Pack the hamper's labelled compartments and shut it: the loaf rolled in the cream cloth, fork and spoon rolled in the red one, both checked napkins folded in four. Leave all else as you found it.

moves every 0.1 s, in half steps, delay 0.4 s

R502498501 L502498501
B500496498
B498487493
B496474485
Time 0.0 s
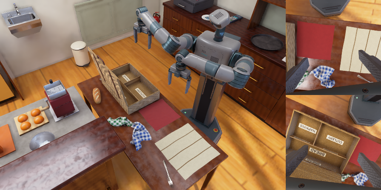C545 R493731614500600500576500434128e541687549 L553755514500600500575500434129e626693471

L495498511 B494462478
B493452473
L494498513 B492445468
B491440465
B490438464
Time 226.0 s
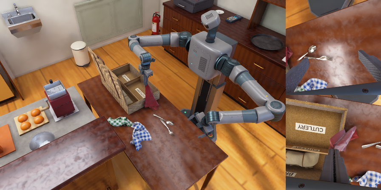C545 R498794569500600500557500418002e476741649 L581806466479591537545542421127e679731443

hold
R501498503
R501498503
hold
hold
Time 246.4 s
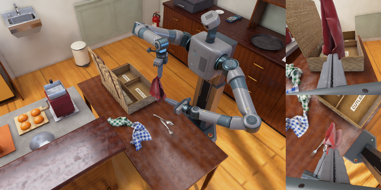C545 R523747537500600500552500585002e489694613 L536791523432521570572500569002e657758441

R500512507500542500500 L515478471482504488500
R500514507500544500500 L516476470482500488500
R500514507500544500500e501494506 L517474473480500486500
R498516506500544500500e501494506 L515472471480500486500
R498514506500542500500e501494506 L517470473480500486500
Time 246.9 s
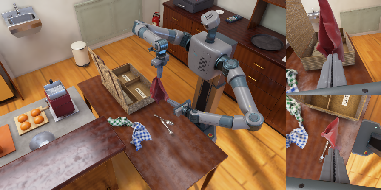C545 R523750538500600500577500564002e489693615 L540788517445528579582500557002e656751440

R497516508500542500500e499498504 L515468474482500488500
R497514508498542499500e499498504 L514468476482500488500
R500514507500544500500 L514468480482502488500
R498512506500544500500 L511468484480502486500
R498512506499544502500 L509470487480500486500
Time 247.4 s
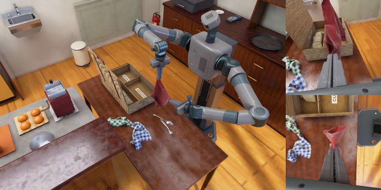C545 R522753538500600500593500537002e489691617 L543783510449544574582500557002e659738439

R497510508499542502500 L507472490482500488500
R497510508500542500500 L506472495482500488500e481454504
R499508509498542499500 L504474498482502488500e475450505
R499508509500544500500 L503474499484500489500
R496506509500544500500 L502476501484500489500
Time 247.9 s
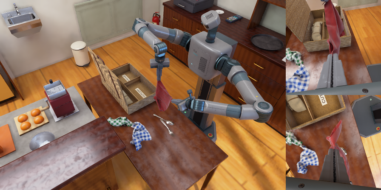C545 R522756539500600500600500505002e489690618 L546776505454558567582500557002e659728439

R497506508500544500500e505488503 L503476499484500489500
R497506508500542500500 L503476499484500489500
R499506509499542502500 L503476499484500489500
R499506509500542500500 L504476501485500490500
R497504508500544500500 L503476499484500489500
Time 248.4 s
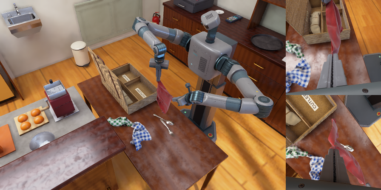C545 R521759540500600500596500473002e490689619 L546771503459570559582500557002e655718440

R496504509500544500500 L503476499484500489500
R496504509500544500500 L503476499484500489500
R498504511500542500500 L504478501485502490500
R498502511500542500500e505488506 L504478501484502491500
R497500508499534502500 L503482499487500491500
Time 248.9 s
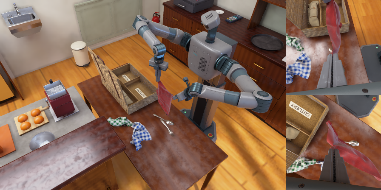C545 R520760541500600500583500444002e491686621 L547766502465579550582500557002e651710442

R498500506499526502500 L502486501490500493500
R499500504498516499500
hold
R501498503500502500500
hold
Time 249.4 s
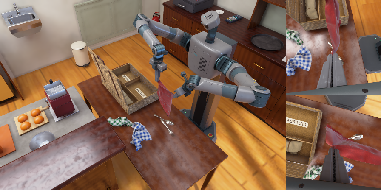C545 R519761543500600500562500422002e492684622 L547762502472587541582500557002e646702444

hold
hold
hold
hold
hold
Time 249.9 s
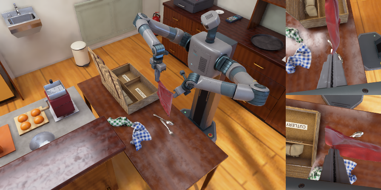C545 R519761543500600500557500418002e492683623 L547761502473588539582500557002e645700445

hold
B500503500
B500510500
B500520500
B500530500
B500539500
B499547501
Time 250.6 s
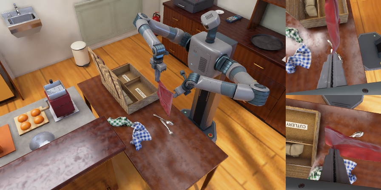C545 R519761542500600500557500418002e492683622 L548761501474588539582500557002e645700444

B499553501
B500558500
B500562500
B500564500
B499565500
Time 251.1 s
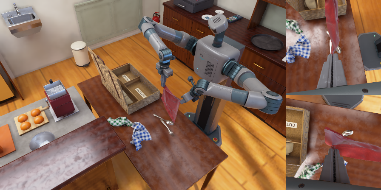C545 R531761526500600500557500418002e502683608 L559761485474588539582500557002e655700430

B499564500
B500561500
B500557501
B500551501
B500544500
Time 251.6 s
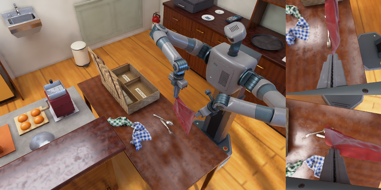C545 R551761497500600500557500418002e522683580 L579761456473588539582500557002e674700402

B500537500
B499528500
L501496506 B500518500
R500498507 B500508500
hold
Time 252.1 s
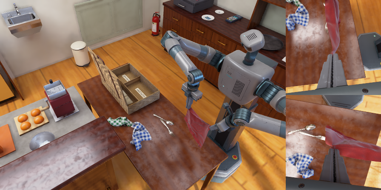C545 R567761473500600500557500418002e538683555 L596761432473588539582500557002e691700378

hold
hold
hold
hold
hold
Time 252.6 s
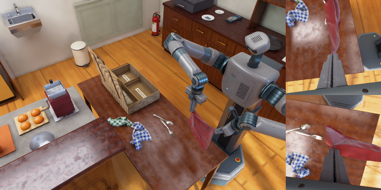C545 R571761468500600500557500418002e543683549 L599761427473588539582500557002e696700371

R499498504
hold
hold
hold
hold
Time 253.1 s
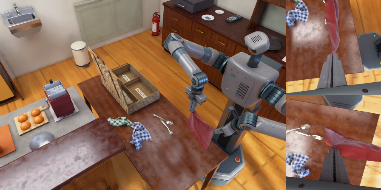C545 R571761468500600500557500418002e544683548 L600761427473588539582500557002e697700371

hold
hold
hold
hold
hold
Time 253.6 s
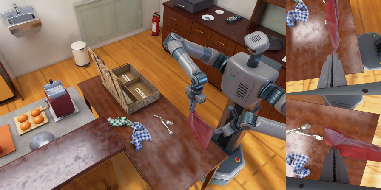C545 R571761468500600500557500418002e544683548 L599761427473588539582500557002e697700371

hold
hold
hold
hold
hold
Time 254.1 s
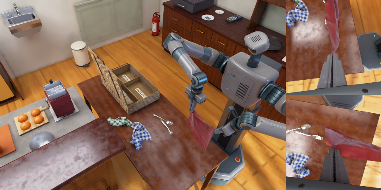C545 R571761468500600500557500418002e544683548 L599761427473588539582500557002e697700371

hold
R516502509 L516500509
R533508513 L533504513
R552516519 L554510518
R565522523 L568518521
R571532524 L575528522
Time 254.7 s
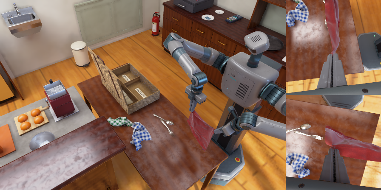C545 R571761468500600500557500418002e544683548 L599761427473588539582500557002e697700371

R569540526 L573536524e555524494
R564550527 L566546524
R557558527e503508475 L557552523
R545566526 L546562522501504496500
R536572522 L534568521501504491500
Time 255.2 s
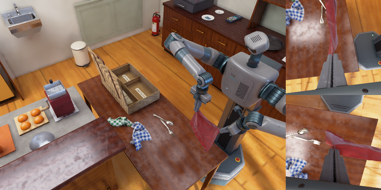C545 R581765472499600500557500418002e544682547 L610764430473588539582500557002e706704369

R522578518 L523576516501506488500
R510580510 L510578510500506486500e460520492
R491576499 L492576497501506488500e451518493
R474568485 L473568483500504490500e440514495
R458560473 L458560473501504491500e435516496
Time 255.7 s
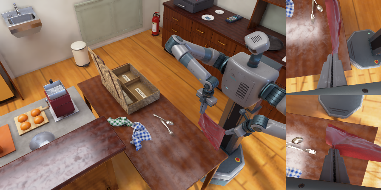C545 R592778476500600500557500418002e545684541 L622776434475588540583498556002e713710368

R449554468 L449554468500504493500
R446552465 L446552465500504493500
R445552467 L448552466499502494500
R449554468 L449554468499502494500
R451556469e490546483 L451556469
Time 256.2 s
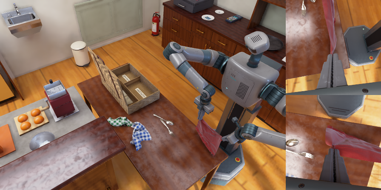C545 R590794475500600501557500418002e542694536 L619792432485590541584490553002e703714367

R453560470e492548480 L453558470498502496500
R453560470e494548481 L453560470499502494500
R453562470e494550481 L453562470
R453560470 L453560470501502496500
R453560470 L453560470499502497500
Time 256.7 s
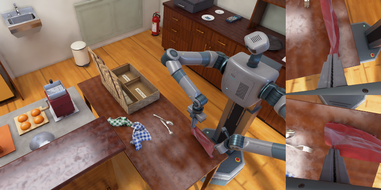C545 R579806467500600501557500418002e539704533 L608804425490590542585486551002e690719366

R453560470 L453560470499502497500
R453560470 L453560470498502496500
R451558469 L451558469499502494500e431538518
R451558469e503552478 L451558469499502494500e431538518
R451558469e505552475 L451558469499502494500
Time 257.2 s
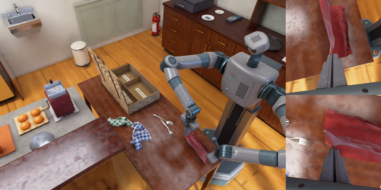C545 R568819460500600501557500418002e537714529 L597817418494590543585482549002e678726367

R451556469e508552471 L453558470499502494500
R451558469 L453558470499502494500
R449556468 L449554468499502494500
R448552466 L448552466500502493500
R446548465 L446548465500502490500
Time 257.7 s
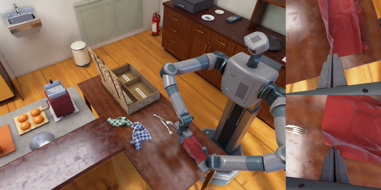C545 R559831453500600501557500418002e537725525 L588829411498590543585479548002e665734371

R449544465 L446544465501504488500
R457534470 L453532473501504488500
R466522479 L465522481500504490500
R481510489 L481510489
L495504497498500496500
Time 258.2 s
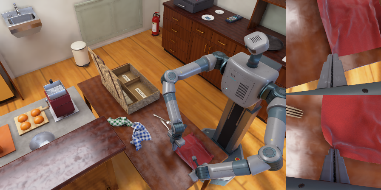C545 R547845445500600501557500418002e539737520 L576843403505590543585473546002e650745378

R499500502
L503498502
hold
hold
hold
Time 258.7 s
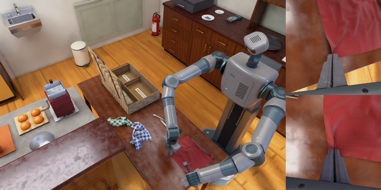C545 R540850440500600500557500418002e541743517 L568848398511589544584468544002e638753387

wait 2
R501500503
R501504503e505508493
Re506504492
R501502503500500500510 L502498501500500500510
R498500506500500500507 L500498500500500500506
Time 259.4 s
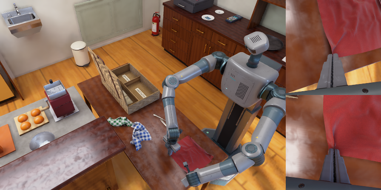C545 R540850440500600500557500418002e541744517 L569848398512589543583467545002e637753387

R497500508500500500509 L499498497
R495500511 L499496494500500500503
R495500511500502500512 L497496493500500500510
R495500511 L497496493
R495500511500500500508 L497498493500500500505
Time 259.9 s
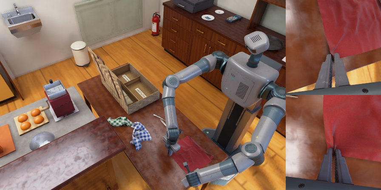C545 R539851440500600500557500418008e542743516 L569848398512589544583467545006e637753388

R495500511 L497498493
R495500511 L499498494
L499498497
hold
hold
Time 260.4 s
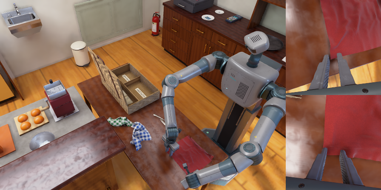C545 R538851442500600500557500418033e541743518 L568848396512589544583467545021e636754389

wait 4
L502496504
hold
hold
hold
R501482506 L503480502495506504503
R503464507 L504462501490512508510
R505440511 L507438500484518513500
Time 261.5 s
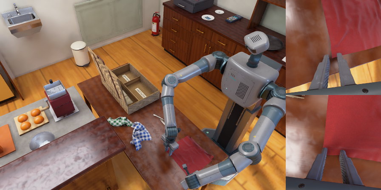C545 R537851443500600500557500418033e540743519 L567848395512589544583467545021e635755390

R507426515499498502503 L510426500481524516504
R507428522499488502500 L514424505483528515500
R506440526500476500506e489460524 L516430511486532513504e519434479
R504452537501466498500e487462533 L521440519489534509500
R503456546501460498504 L525446524490536510504
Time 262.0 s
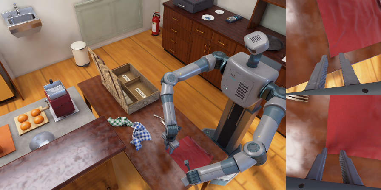C545 R538844444500600500557500418033e539740520 L568842395510592537588474540035e638749386

R505460557501460498500 L529450532492536509500
R505462564500458500504 L532450539492536509505
R504466571500458500500 L535454544492534509500
R502468574500458500504 L538456548492534509504
R501472579501460498500 L539460549492534509500
